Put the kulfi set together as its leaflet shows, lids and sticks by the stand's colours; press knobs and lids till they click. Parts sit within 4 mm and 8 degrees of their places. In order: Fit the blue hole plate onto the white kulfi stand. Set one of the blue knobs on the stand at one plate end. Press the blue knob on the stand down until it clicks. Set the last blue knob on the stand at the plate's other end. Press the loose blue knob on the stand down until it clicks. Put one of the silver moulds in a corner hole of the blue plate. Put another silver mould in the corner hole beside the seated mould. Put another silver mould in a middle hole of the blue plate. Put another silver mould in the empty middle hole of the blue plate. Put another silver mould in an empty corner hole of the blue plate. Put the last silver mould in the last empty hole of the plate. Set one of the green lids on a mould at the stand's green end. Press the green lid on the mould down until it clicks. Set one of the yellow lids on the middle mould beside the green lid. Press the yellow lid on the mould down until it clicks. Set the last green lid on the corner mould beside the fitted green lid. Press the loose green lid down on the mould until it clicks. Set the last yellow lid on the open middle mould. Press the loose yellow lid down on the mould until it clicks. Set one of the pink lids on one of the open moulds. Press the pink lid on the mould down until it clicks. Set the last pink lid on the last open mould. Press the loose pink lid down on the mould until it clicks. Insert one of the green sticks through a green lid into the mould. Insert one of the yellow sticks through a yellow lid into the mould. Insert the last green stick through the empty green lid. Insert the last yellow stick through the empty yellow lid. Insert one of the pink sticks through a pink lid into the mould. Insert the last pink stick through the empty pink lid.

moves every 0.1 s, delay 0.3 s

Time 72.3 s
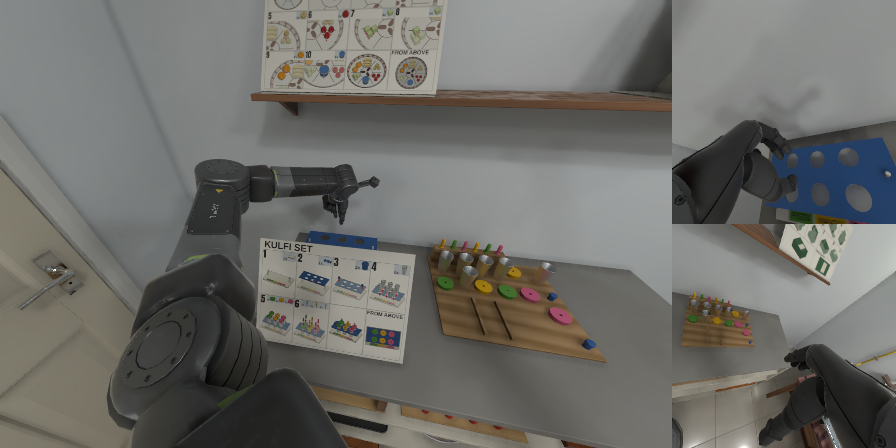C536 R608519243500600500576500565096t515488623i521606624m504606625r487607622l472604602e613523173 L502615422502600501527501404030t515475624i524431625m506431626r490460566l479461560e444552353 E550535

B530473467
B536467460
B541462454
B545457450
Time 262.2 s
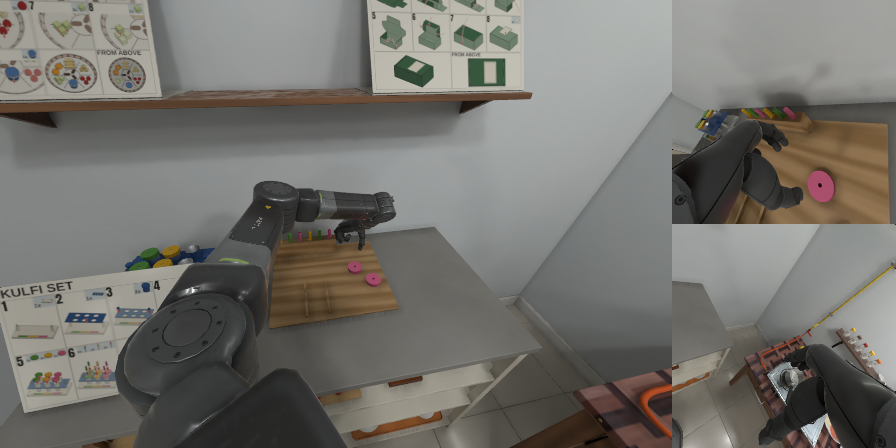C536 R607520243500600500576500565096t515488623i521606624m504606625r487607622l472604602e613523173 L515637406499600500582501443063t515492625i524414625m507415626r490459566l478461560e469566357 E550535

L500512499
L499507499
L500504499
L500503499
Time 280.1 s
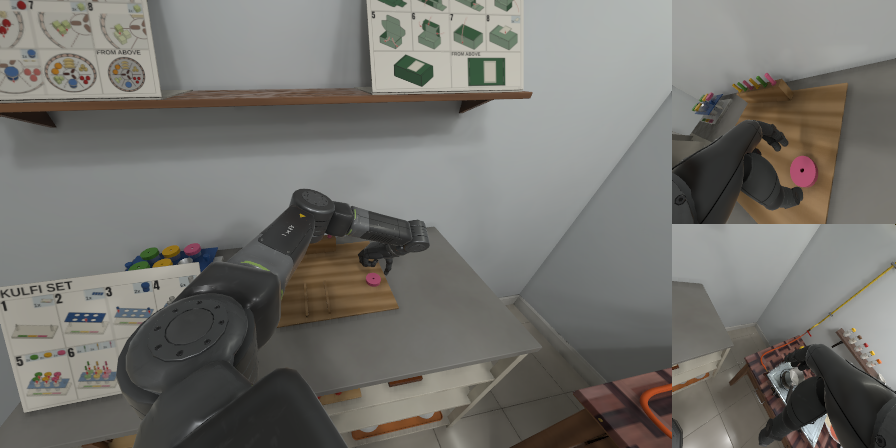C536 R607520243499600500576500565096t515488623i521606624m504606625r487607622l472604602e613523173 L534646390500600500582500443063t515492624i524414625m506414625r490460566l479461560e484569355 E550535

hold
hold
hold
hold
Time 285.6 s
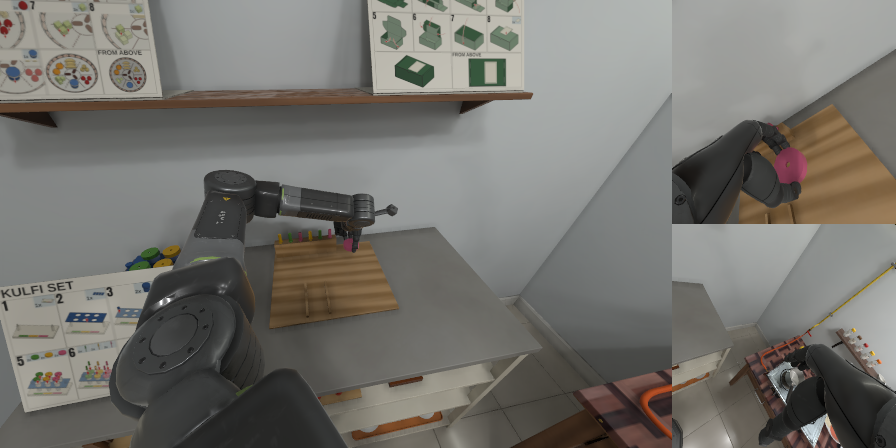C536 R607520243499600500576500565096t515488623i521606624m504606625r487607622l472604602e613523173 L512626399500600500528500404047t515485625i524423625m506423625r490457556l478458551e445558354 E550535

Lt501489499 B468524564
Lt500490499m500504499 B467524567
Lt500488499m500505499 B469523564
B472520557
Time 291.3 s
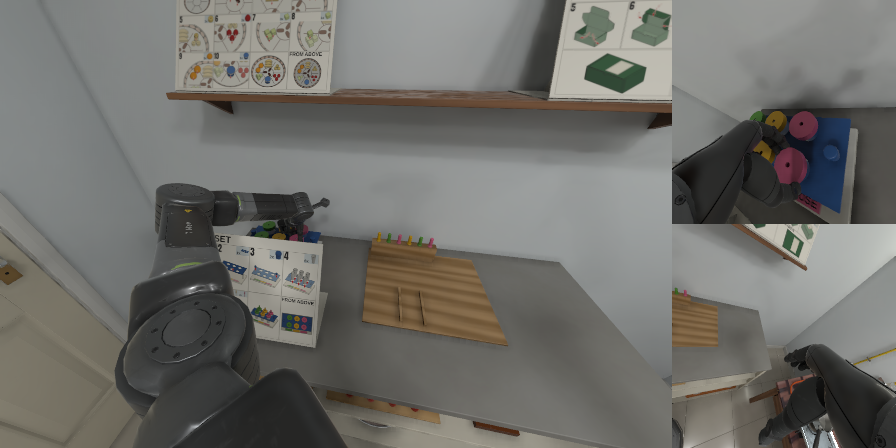C536 R608520243500600500576500565096t515488623i521606624m504606625r487607622l472604602e613523173 L460639420500600500558500419047t515486625i523423625m506423625r490457556l478458551e425561345 E550535

hold
hold
Lt501492499i500504500m500504499
Lt500497500i500501500m500501500
Lt500501500i500499500m500499500
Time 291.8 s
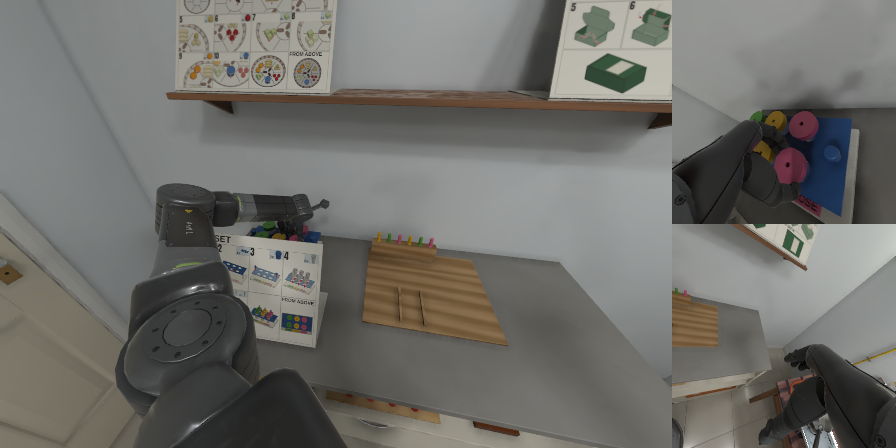C536 R608520243500600500576500565096t515488623i521606624m504606625r487607622l472604602e613523173 L460639420500600500558500419047t515486625i523423625m506423625r490457556l478458551e425561345 E550535

Lt500501500i500499500m500499500
Lt500502500i500498500m500498500
Lt500502500i500498500m500498500
Lt500504500i500496500m500496500
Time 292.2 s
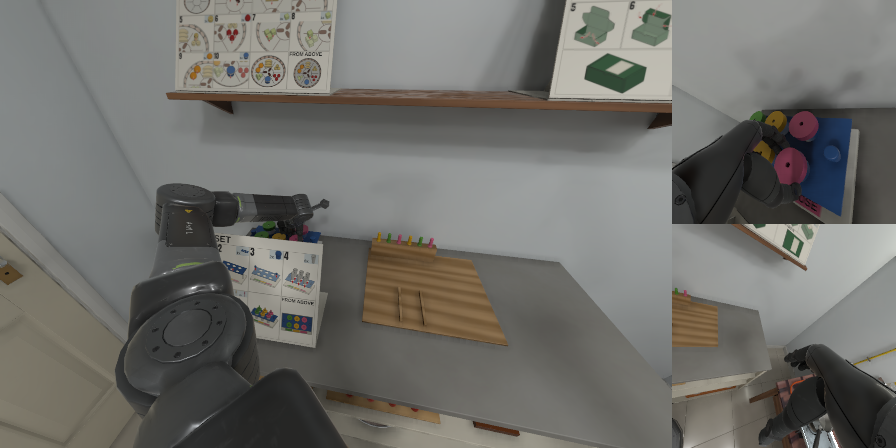C536 R608520243500600500576500565096t515488623i521606624m504606625r487607622l472604602e613523173 L460639420500600500558500419050t515487625i524421625m506422625r490457556l478458551e425561345 E550535

Lt500502500m500496500r500502503l501501503
Lr500503504
Lr500502506l501502506
L500498499r500501503l500501504
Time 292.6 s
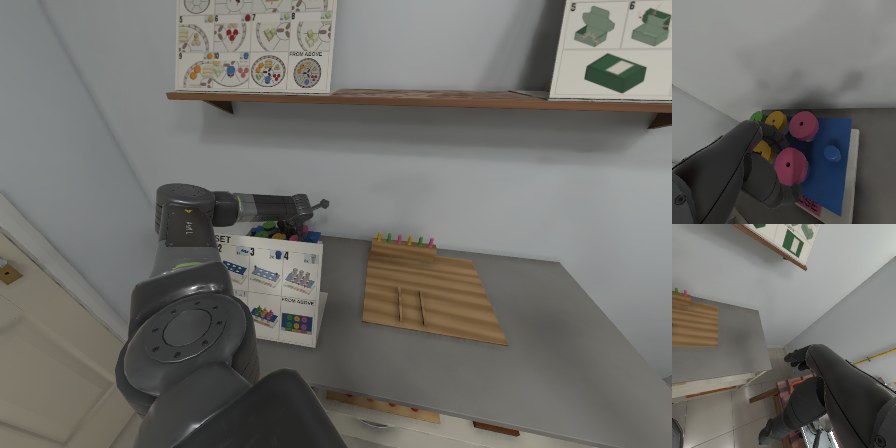C536 R608520243500600500576500565096t515488623i521606624m504606625r487607622l472604602e613523173 L460639420500600500558500419057t515490625i524418625m506419625r490457556l478458551e425561345 E550535

L500493499r500500502l500500503
L501488499r500500502l500500502
L502488499
L503492499r500500502
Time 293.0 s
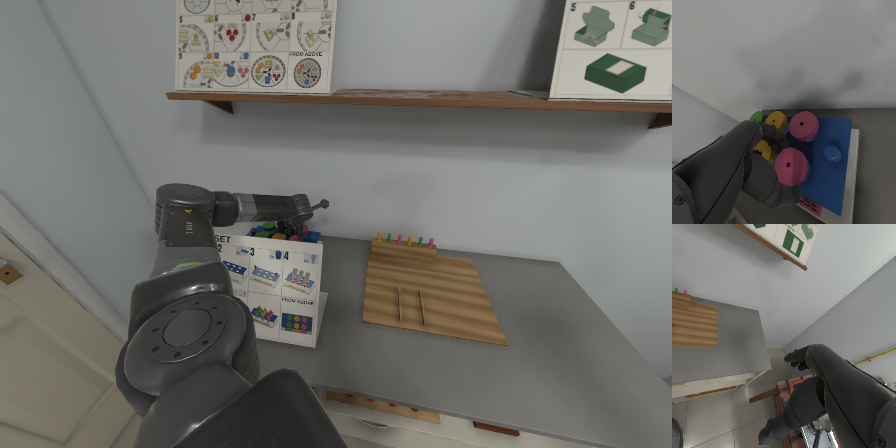C536 R608520243500600500576500565096t515488623i521606624m504606625r487607622l472604602e613523173 L459639420500600500558500419058t515490625i524417625m506417625r490460562l478460557e425561345 E550535

Lr500500502l501500501
L502498499r500500502
hold
Lt500495500i500506500m500506500
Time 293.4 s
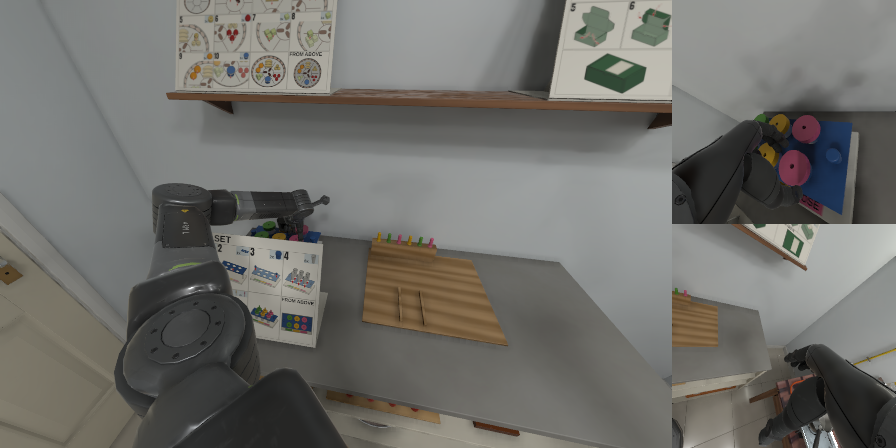C536 R608520243500600500576500565096t515488623i521606624m504606625r487607622l472604602e613523173 L460635420500600500558500419058t515490625i524417625m506417625r490460564l478461558e424560344 E550535

Lt500489500i500511500m500511500
Lt500489500i500512500m500512500
Lt500489500i500512500m500512500
Lt500490500i500505500m500505500
Lt500496500i500505500m500505500
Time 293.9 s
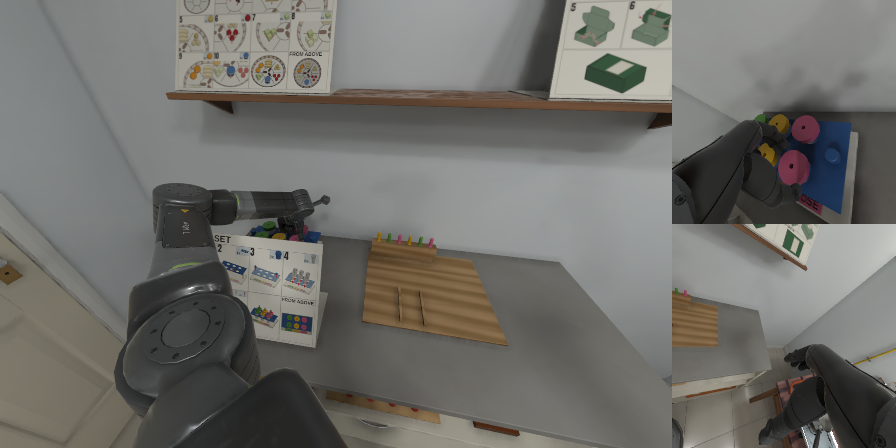C536 R608520243500600500576500565096t515488623i521606624m504606625r487607622l472604602e613523173 L460635420500600500558500419043t515483625i524425625m506425625r490460566l479460559e424560344 E550535

Lt500495500i500503500
Lt500495498i500504499m500504499
Lt500498500i500501500m500501500
hold
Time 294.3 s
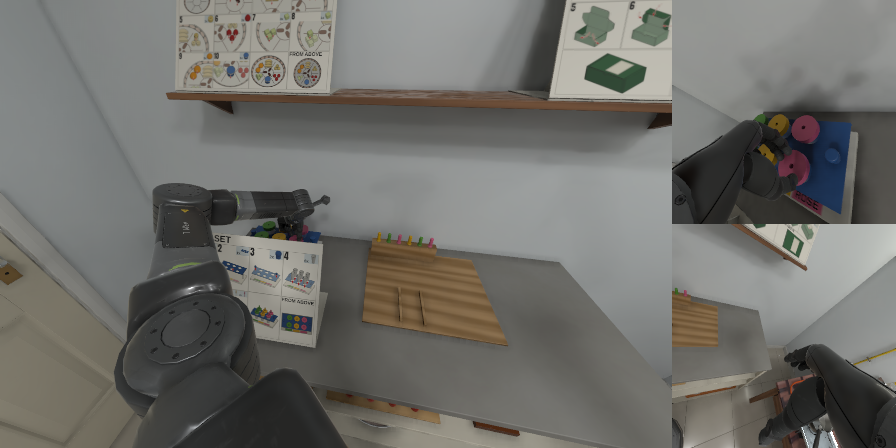C536 R608520243500600500576500565096t515488623i521606624m504606625r487607622l472604602e613523173 L460635420500600500558500419025t515474625i524433626m506433625r490460566l479460559e424560344 E550535

L500500499
L500502499
L501505499t500499500
L501508499
L500510499
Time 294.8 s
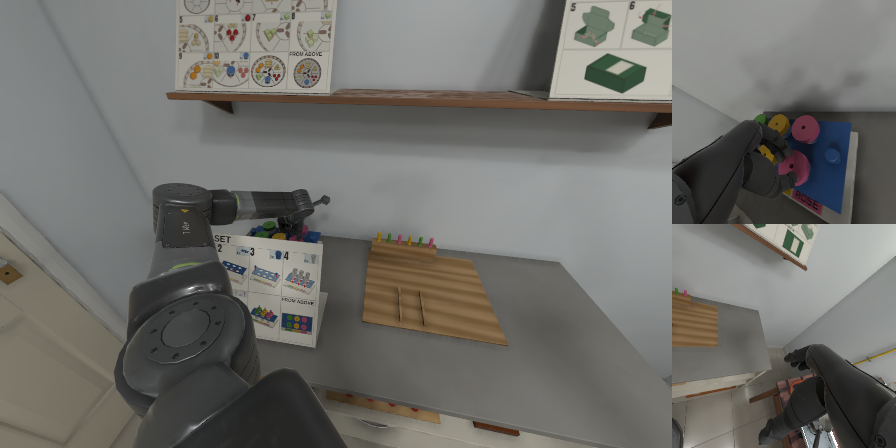C536 R608520243500600500576500565096t515488623i521606624m504606625r487607622l472604602e613523173 L460635420500600500558500419021t515471625i524436626m506436625r490460566l479460559e424560344 E550535

L500514499
L500515499t500499499
hold
hold
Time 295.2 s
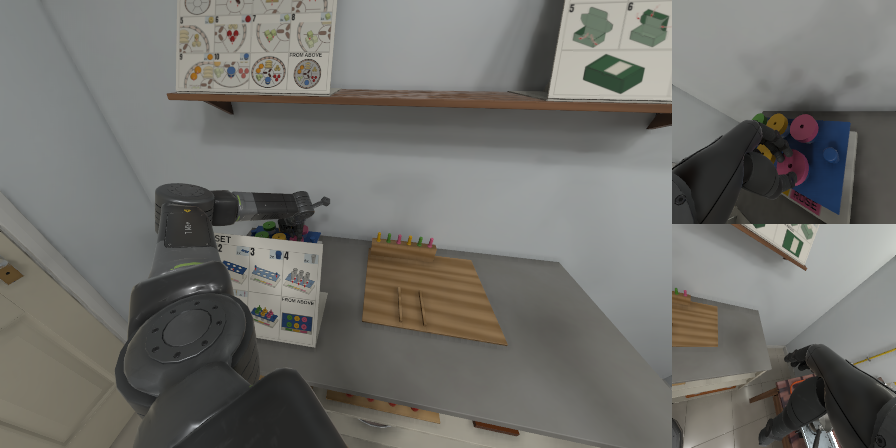C536 R607520243500600500576500565096t515488623i521606624m504606625r487607622l472604602e613523174 L460637421500600501558501419021t515471625i524436625m506436625r490460566l479460559e425561345 E550535

Lt500499500
Lt500497500i500502500m500501500
L499512499t500495499m500502499r500500499
L499501499t500497500m500501500
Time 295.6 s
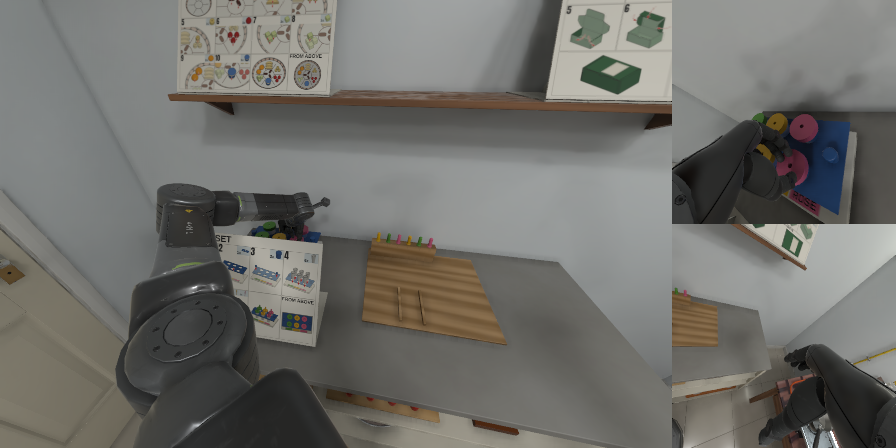C536 R607520243500600501576500565096t515488623i521606624m504606625r487607622l472604602e613523175 L461637422500600502558501419021t515471624i524435625m506436625r490460566l479460559e425561346 E550535

L501487500t500499500i499500500m500499500r499500500
L512471501499502500500t500503501i500499500m500497501r500500501
L525460501500504500500r500500501
L542470499500507500500i500498500
L554484499500509500500i500499500
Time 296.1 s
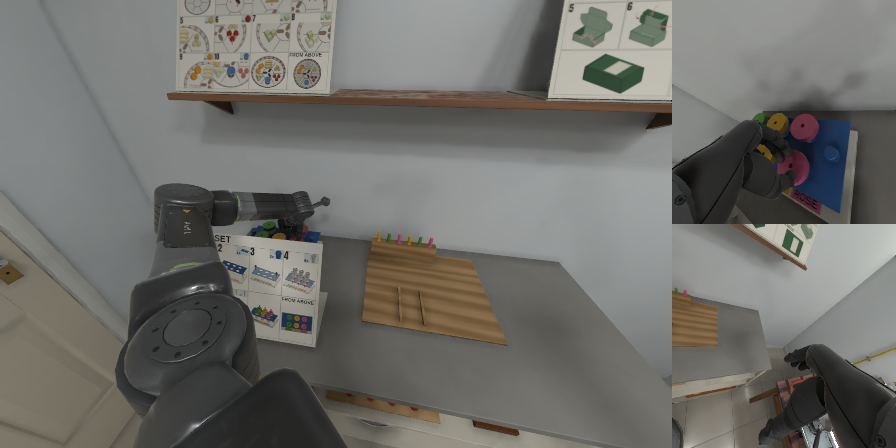C536 R608520243500600500576500565096t515488623i521606624m504606625r487607622l472604602e613523173 L461636420500600500558500419018t515469624i524436625m506436625r490460565l479460559e425560344 E550535

L561494501500510500500t500501500
L560497503500509501500e537498517
L561498503500510500500
L560496502500510500500
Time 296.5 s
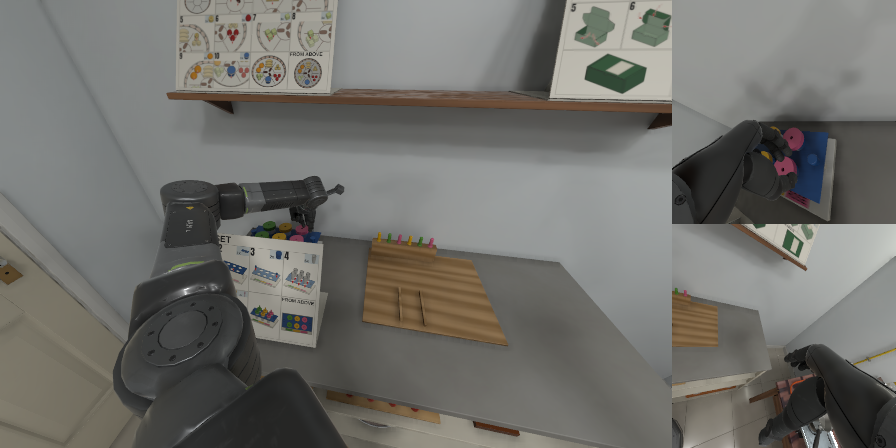C536 R608520243500600500576500565096t515488623i521606624m504606625r487607622l472604602e614523173 L476624421500600500551500414023t515472625i524434626m506434625r490460566l479460559e430560348 E550535

L558496501500510500500
L560495501500510500500
L559495501501510500500
L559496501501510500500e546500504
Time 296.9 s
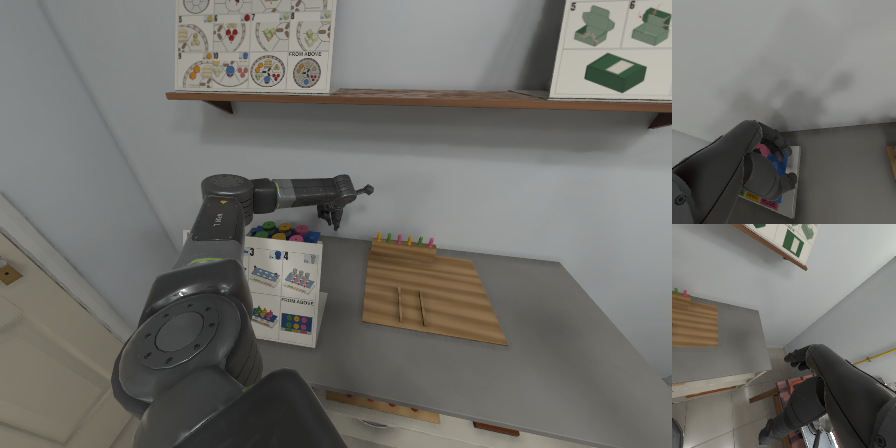C536 R607520243500600500576500565096t515488623i521606624m504606625r487607622l472604602e613523173 L499624422500600500538500408024t515473625i524434626m506434625r490460566l479460559e445560354 E550535

L559496501501510499500e548499502
L558495501500509499500
L554497500500509500500
L548499500501509500500
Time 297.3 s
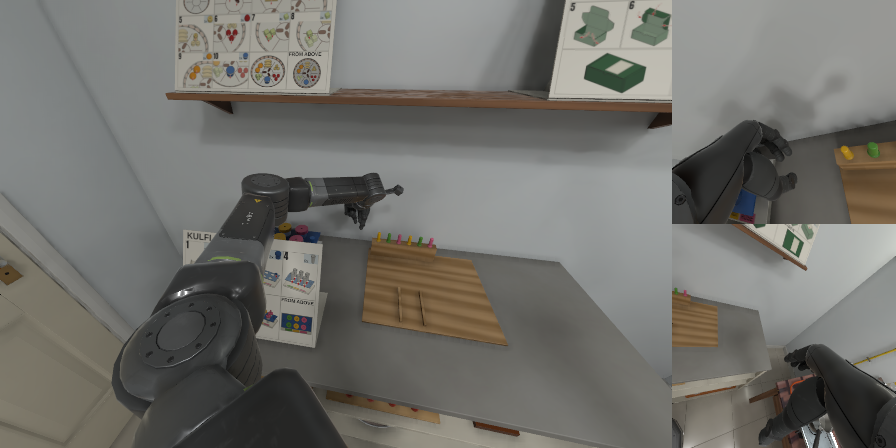C536 R607520243500600500576500565096t515488623i521606624m504606625r487607622l472604602e613523173 L524623424499600500525500403024t515473625i524434626m506434625r490460566l479460559e464560357 E550535

L534505500501506500500
L521509500501503499500
L509510500
L502508500
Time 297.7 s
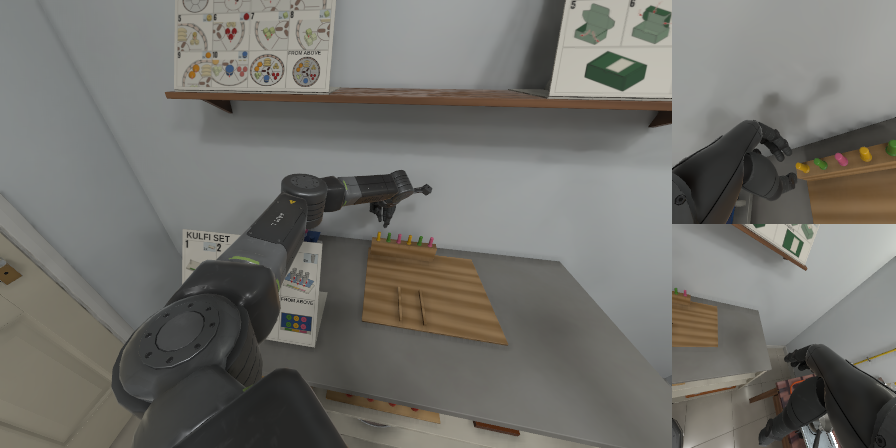C536 R607519243500600500576500565096t515488623i521606624m504606625r487607622l472604602e613523173 L546622425499600499512500401024t515473625i524434626m506434625r490460566l479460559e483561356 E550535

L499505500500500500500
L499504499
hold
L500501499
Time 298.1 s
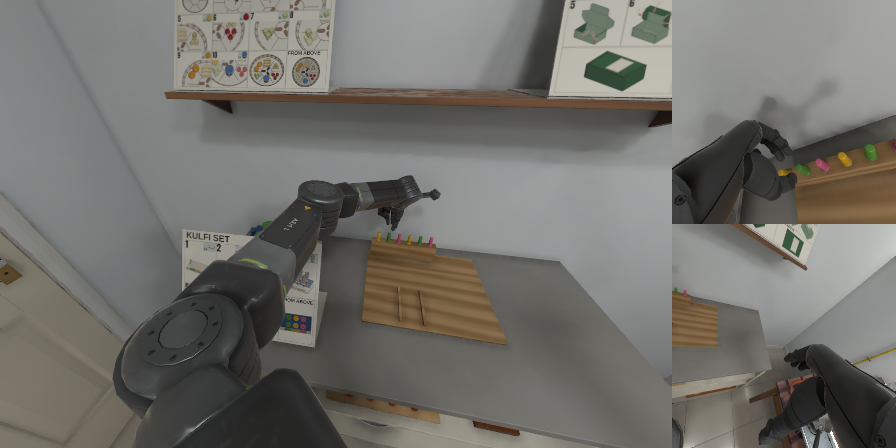C536 R607519243499600500576500565096t515488623i521606624m504606625r487607622l472604602e612523173 L552625425500600500509500400024t515473625i524434626m506434625r490460566l479460559e490564354 E550535

hold
L499499499
hold
hold
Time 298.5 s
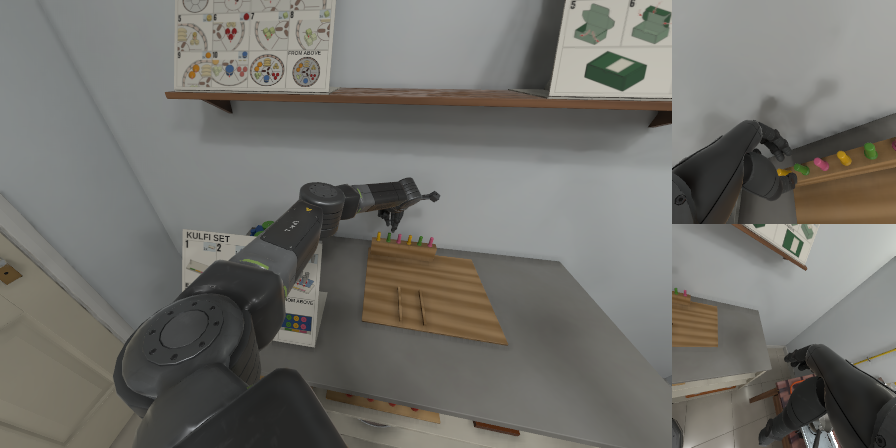C536 R607519243499600500576500565096t515488623i521606624m504606625r487607622l472604602e613523173 L552627425500600500509500400024t515473625i524434626m506434625r490460566l479460559e490565354 E550535

hold
R499499499
L498499499
hold
hold
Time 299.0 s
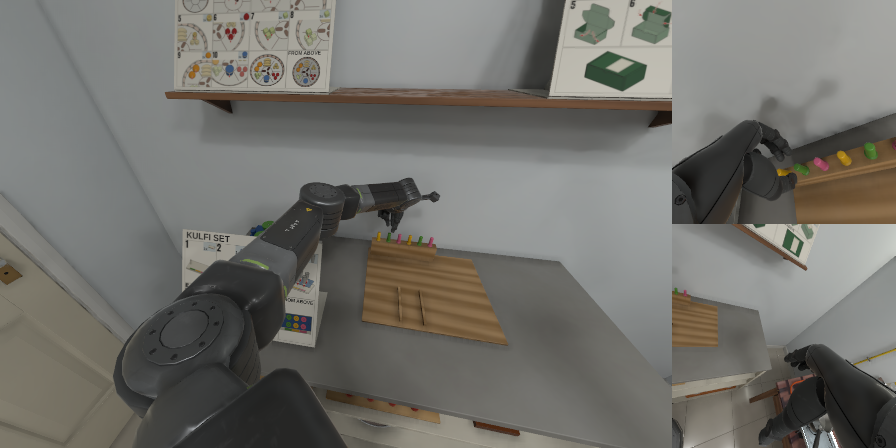C536 R607519243499600500576500565096t515488623i521606624m504606625r487607622l472604602e613523173 L552627425500600500509500400024t515473625i524434626m506434625r490460566l479460559e490565354 E550535

hold
L499508500
L499517502
L499524502
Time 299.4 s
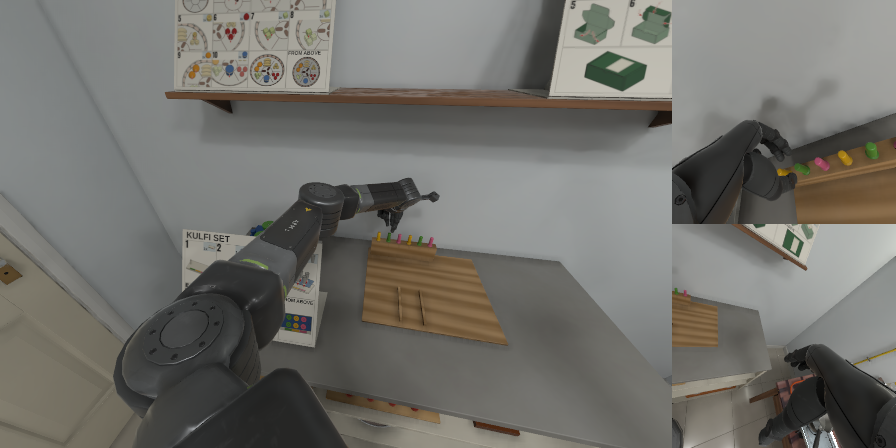C536 R607519243499600500576500565096t515488623i521606624m504606625r487607622l472604602e613523173 L551627425500600500509500400024t515473625i524434626m506434625r490460566l479460559e490565354 E550535

L500524500
L500522499
L499517499
L499508499
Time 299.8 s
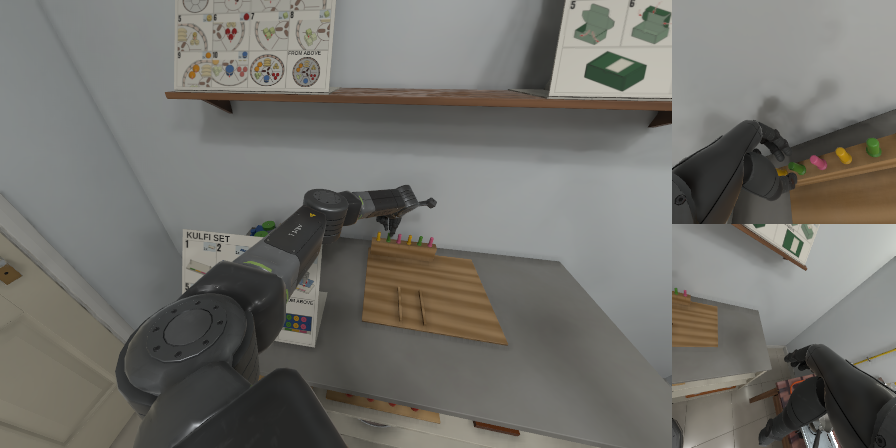C536 R607519243500600500576500565096t515488623i521606624m504606625r487607622l472604602e613523173 L551635426500600500509500400024t515473625i524434626m506434625r490460566l479460559e492568353 E550535

L500502498
hold
Lt500496500i500503500m500503500
Lt500494500i500505500m500505500
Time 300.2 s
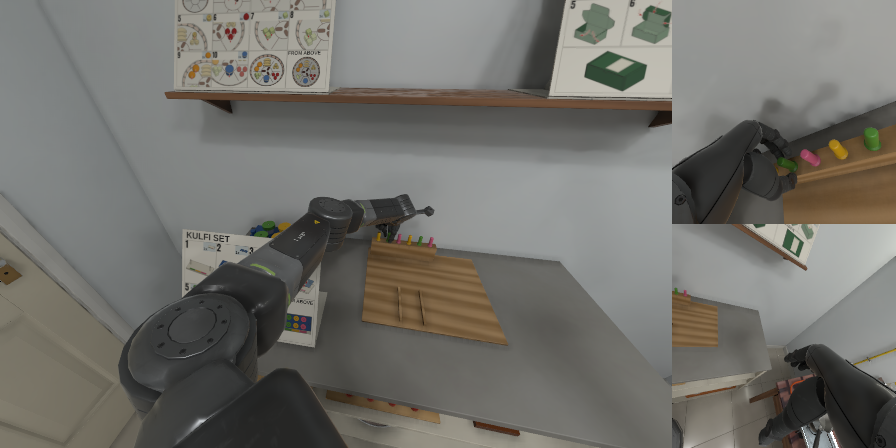C536 R607519243499600500576500565096t515488623i521606624m504606625r487607622l472604602e613523173 L551641426500600500509500400024t515473625i524434626m506434625r490460566l479460559e494572352 E550535

Li500506500m500505500
Lt500495500i500506500m500505500
Lt500495500i500506500m500505500
Lt500495500i500506500m500505500
Lt500495500i500506500m500505500
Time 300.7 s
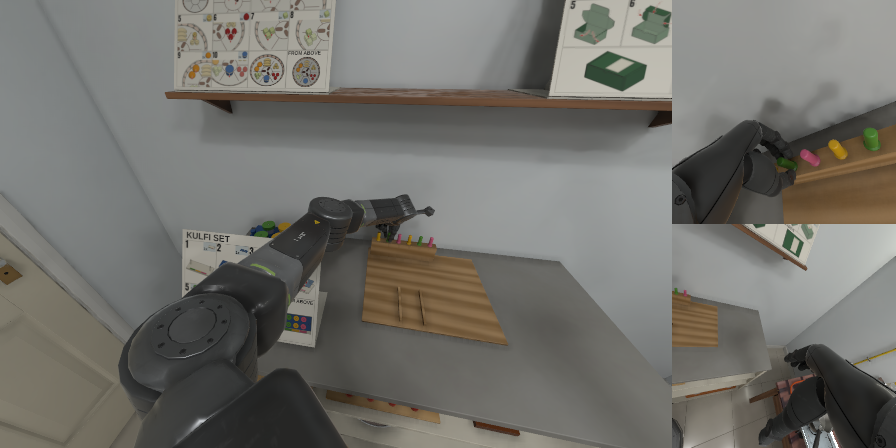C536 R607519243499600500576500565096t515488623i521606624m504606625r487607622l472604602e613523173 L551641426500600500509500400013t515467625i524439626m506439625r490460566l479460559e494572352 E550535

Lt500497499i499502499m500501499
Lr500500499l500500499
Lr500500498
hold
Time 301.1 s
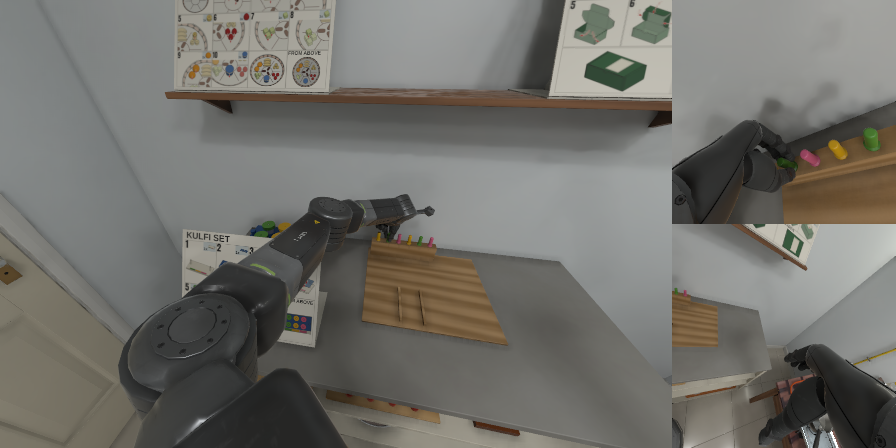C536 R607519243499600500576500565096t515488623i521606624m504606625r487607622l472604602e613523173 L551641426500600500509500400006t515465625i524444626m506443626r490460566l479460559e494572352 E550535

hold
L499485499e497489502
L499470499
L499454500
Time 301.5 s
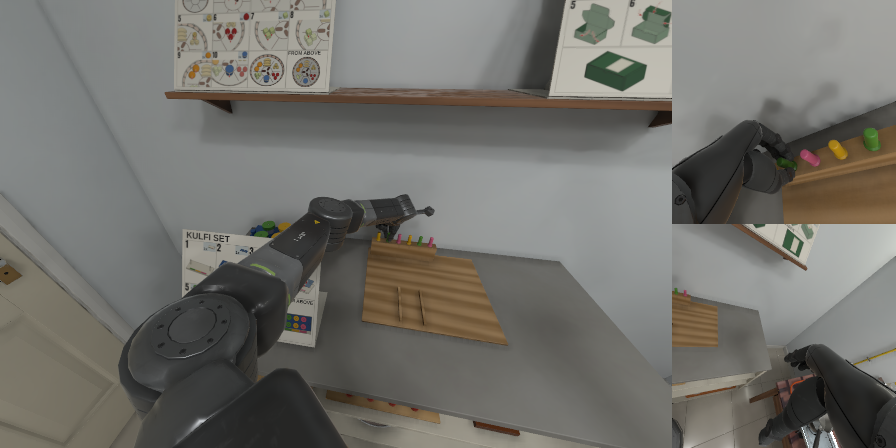C536 R607519243499600500576500565096t515488623i521606624m504606625r487607622l472604602e613523173 L551641426500600500509500400007t515464625i524443626m506442625r490460564l479460558e494572352 E550535

L498447499
L497439499
L494439500
L486442501500500500500e484473504
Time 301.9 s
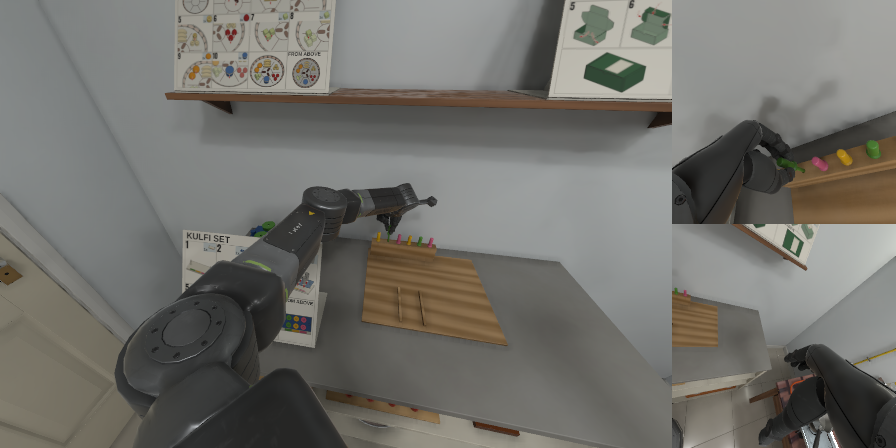C536 R607520243499600500576500565096t515488623i521606624m504606625r487607622l472604602e613523173 L551629426500600500509500400007t515464625i524443626m506442625r490460564l479460558e491567353 E550535

L476446503e476474504
L463456505500499500500e467479505
L453468506500498500500e460486504
L445478508500497500500
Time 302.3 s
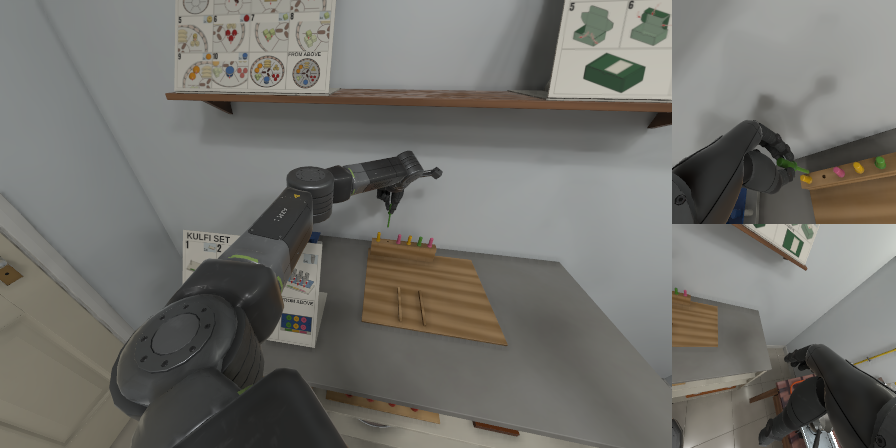C536 R607520243499600500576500565096t515488623i521606624m504606625r487607622l472604602e613523173 L548606427500600500509500400007t515464625i524443626m506442625r490460564l479460558e486556355 E550535

L441486509
L441491509499498500500
L441493509500497500500
L442495508500497500500
